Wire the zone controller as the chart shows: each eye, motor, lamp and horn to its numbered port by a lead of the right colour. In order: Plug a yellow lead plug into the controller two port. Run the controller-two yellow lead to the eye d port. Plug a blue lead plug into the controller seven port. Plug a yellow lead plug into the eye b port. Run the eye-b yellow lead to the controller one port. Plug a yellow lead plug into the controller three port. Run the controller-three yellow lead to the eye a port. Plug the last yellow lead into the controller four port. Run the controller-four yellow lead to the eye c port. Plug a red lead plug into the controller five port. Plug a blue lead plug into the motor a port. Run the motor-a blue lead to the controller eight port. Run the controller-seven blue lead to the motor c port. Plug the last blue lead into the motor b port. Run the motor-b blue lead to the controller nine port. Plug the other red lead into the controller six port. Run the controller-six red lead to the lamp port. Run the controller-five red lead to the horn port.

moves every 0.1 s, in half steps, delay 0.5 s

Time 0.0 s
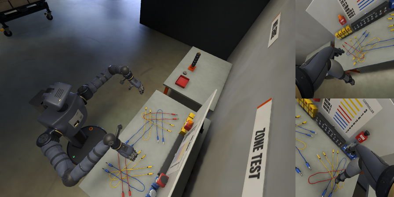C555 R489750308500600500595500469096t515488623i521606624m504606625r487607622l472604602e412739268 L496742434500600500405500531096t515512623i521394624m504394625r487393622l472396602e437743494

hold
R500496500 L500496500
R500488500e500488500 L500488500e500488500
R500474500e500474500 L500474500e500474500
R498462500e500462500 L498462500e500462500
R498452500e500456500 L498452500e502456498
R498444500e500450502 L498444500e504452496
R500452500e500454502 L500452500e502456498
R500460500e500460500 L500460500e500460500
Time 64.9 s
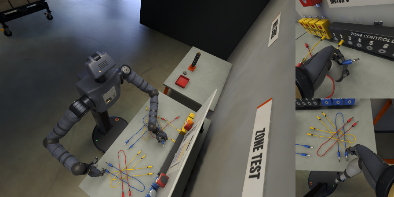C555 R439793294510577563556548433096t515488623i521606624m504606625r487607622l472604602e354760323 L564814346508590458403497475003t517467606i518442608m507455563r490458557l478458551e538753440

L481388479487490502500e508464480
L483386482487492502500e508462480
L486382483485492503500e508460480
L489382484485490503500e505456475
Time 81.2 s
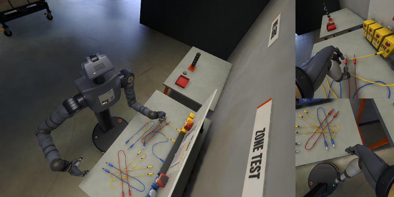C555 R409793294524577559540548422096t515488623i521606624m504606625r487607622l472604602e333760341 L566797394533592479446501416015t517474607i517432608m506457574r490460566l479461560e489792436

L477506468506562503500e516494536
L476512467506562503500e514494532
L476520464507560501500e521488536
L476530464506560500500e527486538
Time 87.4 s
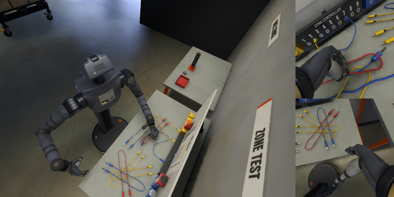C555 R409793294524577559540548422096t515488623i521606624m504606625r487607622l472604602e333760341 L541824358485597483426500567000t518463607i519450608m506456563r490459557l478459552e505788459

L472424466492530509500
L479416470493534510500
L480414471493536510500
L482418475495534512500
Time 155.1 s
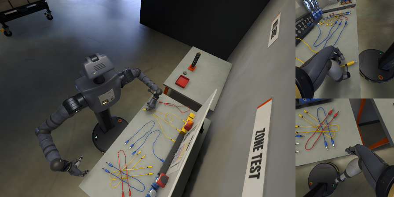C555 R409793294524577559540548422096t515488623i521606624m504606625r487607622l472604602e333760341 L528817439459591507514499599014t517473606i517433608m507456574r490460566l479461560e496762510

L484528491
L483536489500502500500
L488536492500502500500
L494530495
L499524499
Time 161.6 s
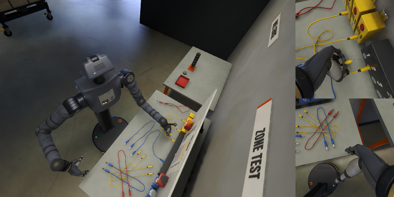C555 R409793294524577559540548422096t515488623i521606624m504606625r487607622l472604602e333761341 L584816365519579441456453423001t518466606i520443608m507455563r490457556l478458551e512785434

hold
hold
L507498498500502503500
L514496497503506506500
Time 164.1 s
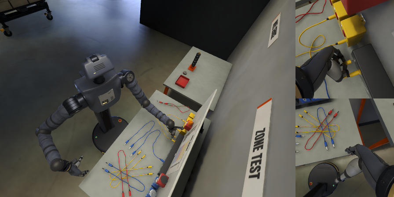C555 R409793294524577559540548422096t515488623i521606624m504606625r487607622l472604602e333761341 L593815361507583444454453425002t517466606i519443608m507455563r490457556l478458551e522777426

L515498487500498497500t502488494i503514491
L518498484t503487493i503515489
L516496485t504485492i504517488
L515494487t505484492i504518487
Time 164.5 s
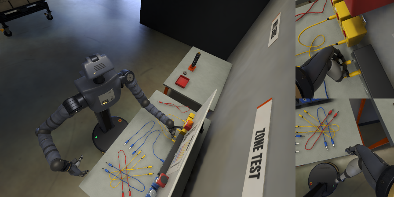C555 R409793294524577559540548422096t515488623i521606624m504606625r487607622l472604602e333761341 L593814361511581443454453425002t516466606i518443608m507455563r490457556l478458551e521778427

L514496488
hold
hold
hold
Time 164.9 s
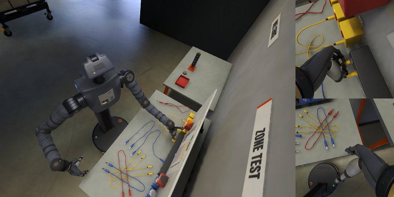C555 R409793294524577559540548422096t515488623i521606624m504606625r487607622l472604602e333761341 L595814360512581443454454424001t514465605i519443608m507455563r490457556l478458551e522777425

hold
hold
hold
hold
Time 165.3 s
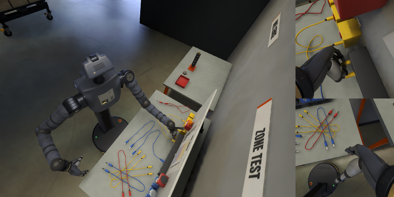C555 R409793294524577559540548422096t515488623i521606624m504606625r487607622l472604602e333761341 L596814359512581443454454424001t514465605i518443608m507455563r490457556l478458551e522776424

L499498499
L494498503
hold
L497498503
Lt504486493i504517488
Lt504485492i504518487
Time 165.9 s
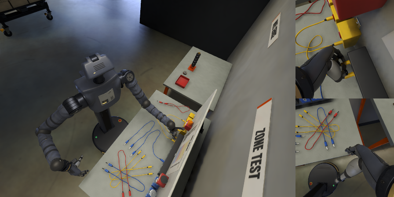C555 R409793294524577559540548422096t515488623i521606624m504606625r487607622l472604602e333761341 L596814359512581443454454424001t514465606i518443608m507455563r490457556l478458551e522776424

Lt503484491i504518486
Ri499500500m500493500r500499500
Ri497500500m500467494r500480501l501492504 Lt504484491
Ri495500500m501444473r501448487l503463506
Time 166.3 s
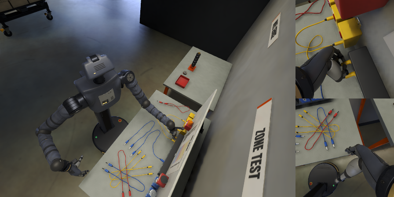C555 R409793294524577559540548422096t515488623i521606624m504606625r487607622l472604602e333761341 L596814359512581443454453424001t516465606i518443608m507455563r490457556l478458551e522777424

Ri495500500m502449457r502437457l507439486
Rm502472461r502458447l506446460
Rm501492478r502486461l505473456
Rm501497492r501499487l501496474
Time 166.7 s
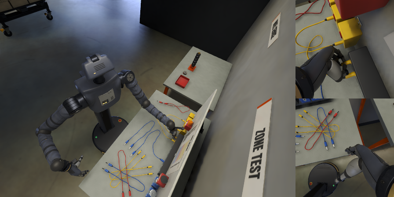C555 R409793294524577559540548422096t515488623i521606624m504602625r487606622l472604602e333761341 L596814359512581443454453424001t516465606i519444608m507455563r490457556l478458551e522777424

Rm500500494r500500498l500500491
Rm500500496r500500498
R503500500499502499500t500506502i500488502r500500496l500500496 Lt502490495i502512492
R511500497496506499500t500512501i500483498r500500497 Lt500498499i500502499
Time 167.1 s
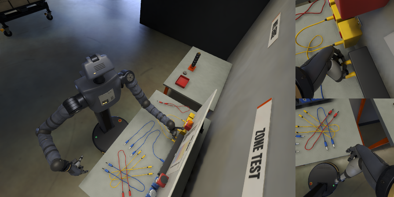C555 R409793294524577559540548422072t515488623i515605624m506544582r489540576l479539579e333761341 L596814359512581443454453424001t516465606i519444608m507455563r490457556l478458551e522777424

R522500493491514498500t500511501i500484496 Lt500501500i500499500
R538502486486526498500t500511499i500488487 Lt500503501i499498500
R553504481481534497500t500509495i501488485 L500500500t500504500i499496499
R567504474477542498500t500511488i501489488 Lt500506501i499492499m500501502r500501501l500501501
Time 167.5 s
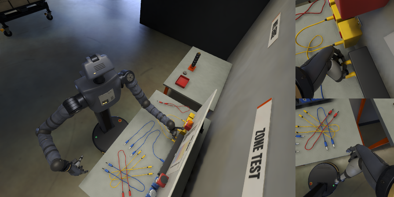C555 R409794294524577559540548422071t515488623i515605624m506544575r490540568l479538563e333761341 L596814359512581443454453424001t516465606i519443608m507455563r490457556l478458551e522777425

R575506471473546500500t500511484i501490495 L501498501t501506501i499491499m500501506r500503503
R579506470472548501500t500510487i501491499 L500492506t501504500i499494500m500502507r500502506l500501504
R579506472472548504500t501511493i501495500 L498484511i499498500m500501507r500501504l501503505
R578504471472546507500t501510497i500496500 L494474522m500500506r500500503l501501506
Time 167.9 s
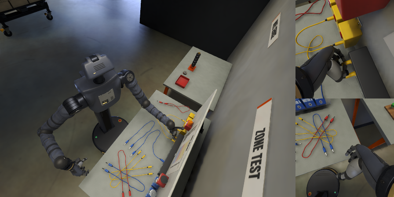C555 R416794291533581549529541413046t515502624i515583616m506543575r490540566l479539560e335763342 L596814359513581443454453424004t516467606i519441609m507455563r490457556l478458551e522777425

R574502473473544508500t501506499i500499500 L490464532500502500500r500500502l500500503
R567502474476540508500t500503499i501494498m500500498r500500499l500501498 L481460542500504500500r500500502l500499503e499512543
R553502481482532508500t500499500i500499500m500501500r500501500l500501500 L470462554499506499500r500500502
R536502487489522506500t500502500m500500501 L458466564499510499500r500500502
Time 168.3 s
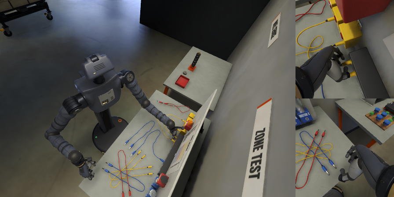C555 R432796283544587520498524403025t516516608i517570608m506543575r490540566l479539560e344771341 L596813360513581443454454424014t517473607i518433608m507457569r490460560l478460553e522777425

R521502492493514505500t500502500i500498500m500500501 L448472572500512497500r500500502
R508500497496506502500t501508497i502492496m500500497r500500498l501500498 L440478578500514497500r500500502l501501501
R500500500t501500500i500499500m500500499r500499500l500499500 L437482581500516497500e463520591
Rt500500501i499503501m500500501 L437484581498516496500e459514595
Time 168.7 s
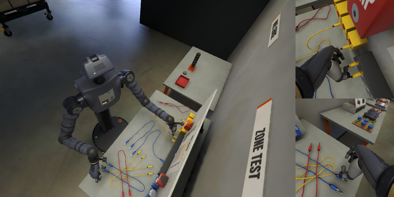C555 R447796277541591491467505406015t517524606i518565607m506543573r490540566l479539559e365782337 L592805367512581442452454425014t517474606i517433608m507457574r490460563l478460558e521779431

Rm500500502r500500501 L437486581498516496500
L437486581499516499500
L438486579499516499500
L438486576500516497500
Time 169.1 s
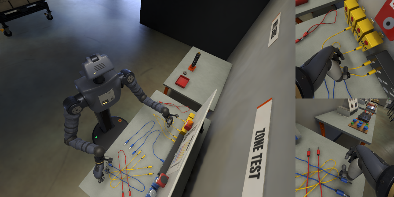C555 R451797275537591484459500409009t517529605i518561606m506544573r490541565l479540559e375784336 L581800383509580441445454430014t517474606i517433608m507456574r490460565l479461560e516784446

L442486572500514497500e440486583
L450488563499512499500e445484572
L461490551499510499500e452484556
L473494535499508499500
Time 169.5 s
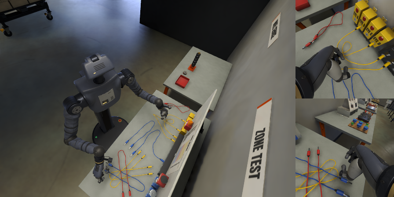C555 R451797275537591484460500409012t517527607i517566608m506544574r490540566l478539560e375784336 L568796400504579439436455438014t517474606i517433608m507456574r490460566l479461560e506786466

L484496521
L492498509
hold
hold
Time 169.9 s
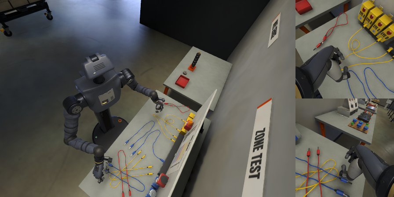C555 R451797275537591484460500409012t517527607i517566608m506544574r490540566l478539560e375784336 L556794415499579438429456445014t517474606i517433608m507456574r490460566l479461560e493784483

hold
B500500506
B500500518
B500500533
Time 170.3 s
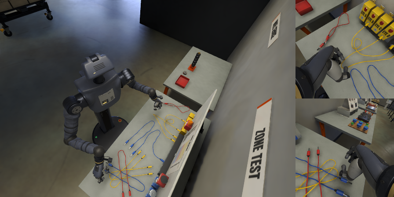C555 R451797275537591484460500409012t517527607i517566608m506544574r490540566l478539560e374784336 L553793418498578438428456447014t517474606i517433608m507456574r490460566l479461560e487782488

R504500501 L502500504 B500500546
B500500558
B500500567
B500500572
L498500501 B500500574
